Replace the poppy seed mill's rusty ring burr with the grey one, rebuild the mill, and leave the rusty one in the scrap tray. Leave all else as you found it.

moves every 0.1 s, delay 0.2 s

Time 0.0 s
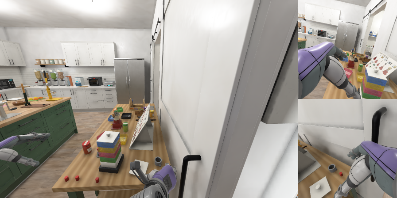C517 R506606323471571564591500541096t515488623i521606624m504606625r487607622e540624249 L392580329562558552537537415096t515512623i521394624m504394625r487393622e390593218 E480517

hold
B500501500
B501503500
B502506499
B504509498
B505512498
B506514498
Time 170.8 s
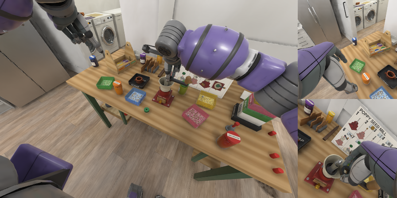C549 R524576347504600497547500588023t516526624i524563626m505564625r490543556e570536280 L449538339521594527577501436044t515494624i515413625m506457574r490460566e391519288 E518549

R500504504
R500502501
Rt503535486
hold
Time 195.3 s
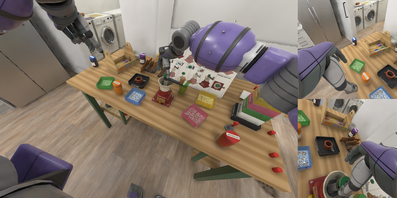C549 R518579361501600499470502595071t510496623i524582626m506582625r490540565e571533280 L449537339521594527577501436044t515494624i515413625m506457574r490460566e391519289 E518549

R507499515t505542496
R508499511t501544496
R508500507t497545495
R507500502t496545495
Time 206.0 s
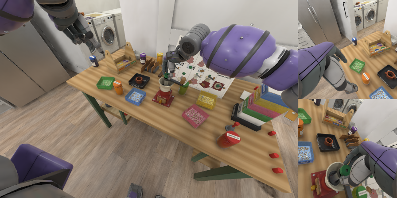C549 R523580354500600500470500596031t515524625i524570625m507568625r490540566e581533275 L449538339521594527577501436044t515494624i515413625m506457574r490460566e392519288 E518549

Ri500497500m500495500
Ri500496500m500501500
Ri500495500
Rt500502500i500499500m500498499
Rt501517496i499493498m499490497r500500499
Rt503529491i498487495m499484494r500500497
Rt503529490i498486495m499485494
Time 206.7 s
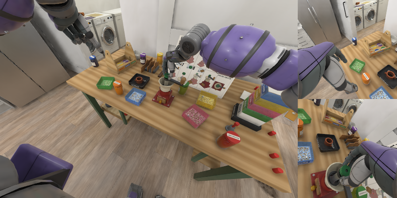C549 R523580354500600500470500596028t515523624i524565626m507565625r490540566e581533275 L449538339521594527577501436044t515494624i515413625m506457574r490460566e392519288 E518549

Rt503529490i498485495m499484493r500500497
Rr500500497
hold
Rr500500497
Rt504531489m500484493
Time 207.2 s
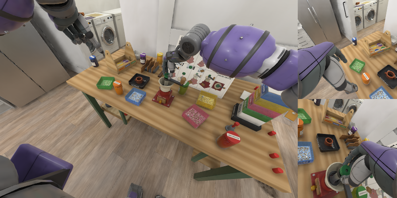C549 R523580354500600500470500596024t514525624i524564625m506563625r490540562e581533275 L449538339521594527577501436044t515494624i515413625m506457574r490460566e392519288 E518549

Rt505534487i497483494m500482492r500501497
Rt505533487
Rt504528490i498486495m499485493r500501498
R500500500500506500500r500501498
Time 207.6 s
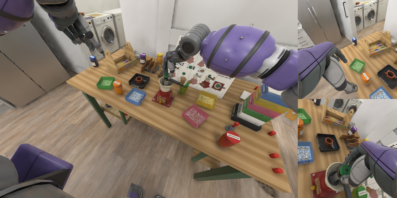C549 R523580354500600500470500596024t515525624i524564625m507563625r490541558e581533275 L449538339521594527577501436044t515494624i515413625m506457574r490460566e391519288 E518549

R500500499500514500500
R500500499500521500500t504531489i497485495m498483493r500501499
R500500500500526500500t507534487i497483494m498480491
R500500500500529500500t510538484i497482493m498478489e485493508
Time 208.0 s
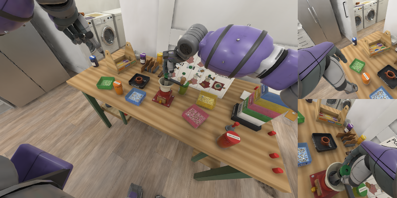C549 R523580354500600500483500599024t512526624i524564625m508565625r490542556e580533275 L449538339521594527577501436044t515494624i515413625m506457574r490460566e392519288 E518549

R501500500500530500500t512539483i496482493m498477489
R501500499500530500500t513539483i496483493m496476488
R501500499500527499500t516539483
R501499499499517499500
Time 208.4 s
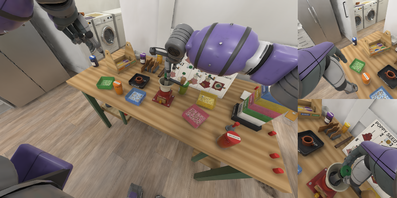C549 R523580354499600500525500597022t507527623i525561625m511565625r490543556e574531278 L449538339521594527577501436044t515494624i515413625m506457574r490460566e392519288 E518549

R502499498499507500500t522539483m493474487
R502499498t525539482
hold
R500500499500500500500t526538482
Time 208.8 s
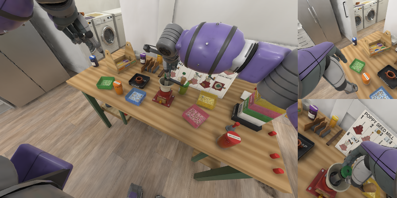C549 R523580354500600500543500590020t503528622i525560624m508565626r490543556e569531280 L449538339521594527577501436044t515494624i515413625m506457574r490460566e392519287 E518549

hold
hold
Ri495483493m500475487
Rt519534486i495485494m500479490
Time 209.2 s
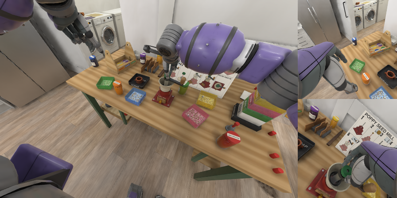C549 R522580354500600501542499591020t505528622i526561624m505565626r490543556e569531280 L449538339521594527577501436044t515494624i515413625m506457574r490460566e391519288 E518549

R501499499499502500500t510515497i497493498m500491497
R500499499499502500500t498500500i501499500m500502501
Rt498499500i501499499m501504501
R499500500500502500500t499498499i500500499m500504500
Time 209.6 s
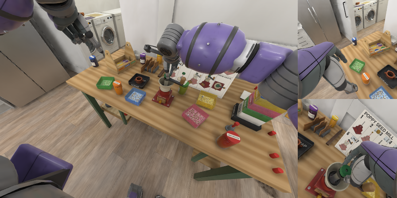C549 R523580354500600500543500590021t506527623i525564625m504563625r490543556e569531280 L449538339521594527577501436044t515494624i515413625m506457574r490460566e391519288 E518549

Rt500498499i500500499m500504500
Rt501495500i500503500m500505500
Rt505492501i500510500m501509500r500498505
Rt508488502i498517501m501513500r500497506
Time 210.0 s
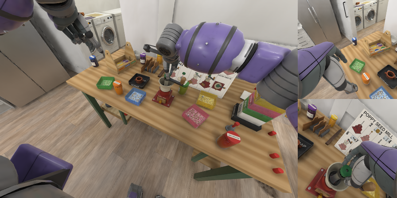C549 R523580354500600500545500589026t504525622i526565625m504568626r490543556e568531281 L449538339521594527577501436044t515494624i515413625m506457574r490460566e391519288 E518549

Rt508487501i498516500m501514499r500498507
Rt505491501r500500506
Rt503495500i499504500m501504500
Rt502499500
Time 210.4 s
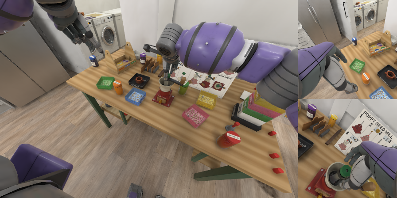C549 R523580354500600500545500589056t513512624i525582625m505582625r490540563e568531281 L449538339521594527577501436044t515494624i515413625m506457574r490460566e391519288 E518549

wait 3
R500499500
R500495500
R500489500
R501482499
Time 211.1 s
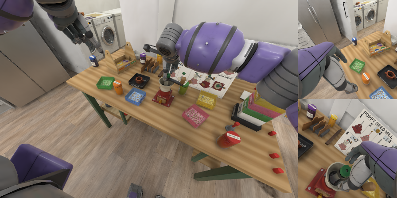C549 R523580354500600500545500589060t515509624i524584625m506584626r490540566e569531281 L449538339521594527577501436044t515494624i515413625m506457574r490460566e392519288 E518549

R502476498500501500500
R510476493501503501500
R520479485502506501500
R531482477503509502500e532490485
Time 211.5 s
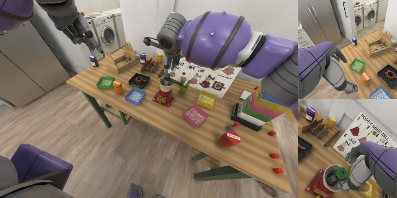C549 R523573354500600500545500589060t515509624i524584625m506584626r490540566e569527280 L449538339521594527577501436044t515494624i515413625m506457574r490460566e391519288 E518549

R537484473503511503500e537491480
R540487470503513503500e538495477
R540488468504515503500e537498475
R539489469504516503500e533498475
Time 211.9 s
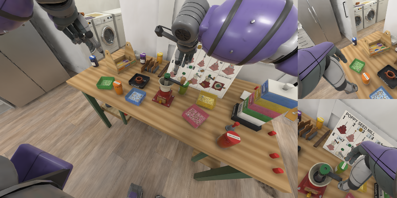C549 R535565345497600505556498583060t515509624i524584625m506584626r490540566e581523274 L449538339522594527577501436044t515494624i515413625m506457574r490460566e391519288 E518549

R538489470505517504500e530498474
R535491471505517504500e526499475
R534491472504517504500e524495474
R533491472504517504500e522489472
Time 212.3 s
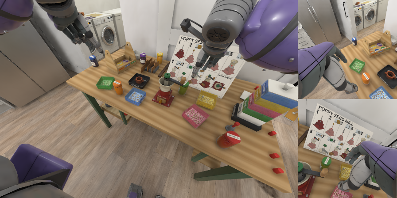C549 R552559332494599513574496568060t515509624i524584625m506584626r490540566e596522263 L449538339522594527577501436044t515494624i515413625m506457574r490460566e391519288 E518549

R534490471504517503500e521487470
R535490470504516503500e520487467
R538490468504517504500e521492463
R539488468504516504500e520497461
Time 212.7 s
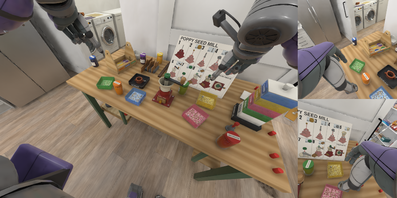C549 R566555320493597522588496547060t515509624i524584625m506584626r490540566e606519251 L449538339522594527577501436044t515494624i515413625m506457574r490460566e391519288 E518549

R539488468504514503500e519502459
R536488470503511502500e516503460
R532490473502509501500e512502464
R524493480501507501500
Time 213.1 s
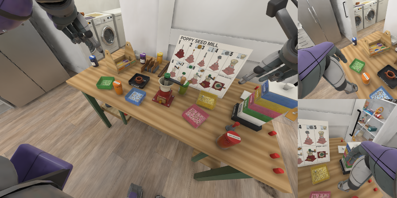C549 R582550306493595531597499525060t515509624i524584625m506584626r490540566e614517234 L449538339522594527577501436044t515494624i515413625m506457574r490460566e391519288 E518549

R516495487501505501500
R508497495
R503499499
hold
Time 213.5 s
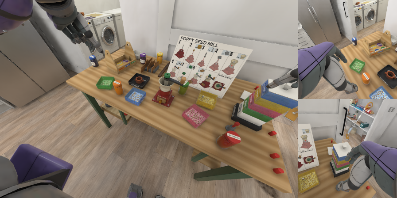C549 R593547297495594534599500515060t515509624i524584625m506584626r490540566e618518221 L449538339522594527577501436044t515494624i515413625m506457574r490460566e391519288 E518549

hold
hold
R500500500
hold
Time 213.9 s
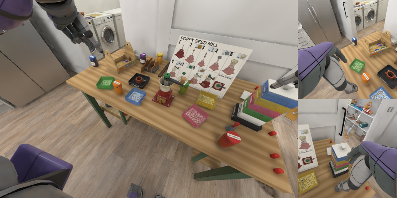C549 R594546297495594534599500514060t515509624i524584625m506584626r490540566e618518221 L449538339521594527577501436044t515494624i515413625m506457574r490460566e392519288 E518549

hold
hold
hold
hold
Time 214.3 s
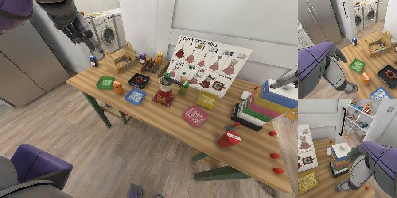C549 R594546297495594534599500514060t515509624i524584625m506584626r490540566e618518221 L449538339521594527577501436044t515494624i515413625m506457574r490460566e392519288 E518549

done
